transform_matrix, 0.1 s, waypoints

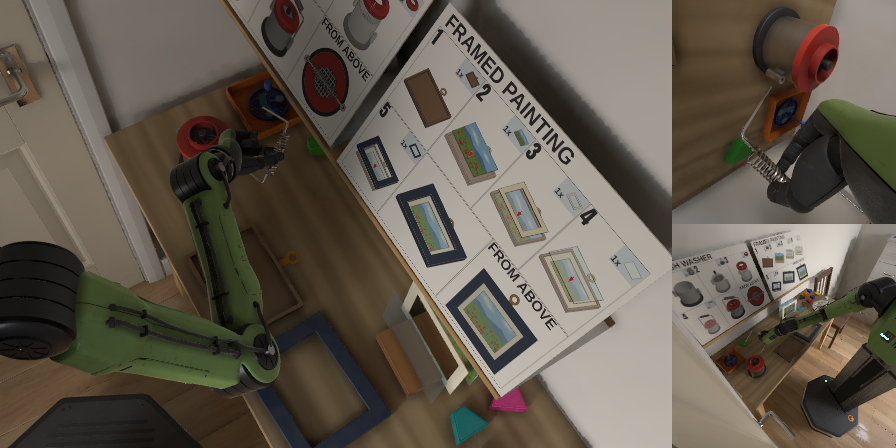R 482 -435 163, 33 -87 -38, 74 48 -47, 5, tips 16 31 124, 16 59 125, 7 45 63, -10 43 55. Base. Camera -236 -430 1257, 46 -9 -88, -7 -100 6
matrix: -0.588 0.738 0.329 0.482 0.123 0.484 -0.866 -0.435 -0.799 -0.469 -0.376 0.163; gripper: 0.005; thumb: 0.016 0.031 0.124; index: 0.016 0.059 0.125; middle: 0.007 0.045 0.063; ring: -0.010 0.043 0.055
base: 0.000 0.000 0.000

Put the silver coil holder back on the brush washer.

matrix: -0.639 0.560 0.527 0.492 -0.235 0.510 -0.827 -0.414 -0.733 -0.652 -0.194 0.192; gripper: 0.000; thumb: 0.017 0.043 0.121; index: 0.018 0.048 0.122; ring: -0.010 0.042 0.056
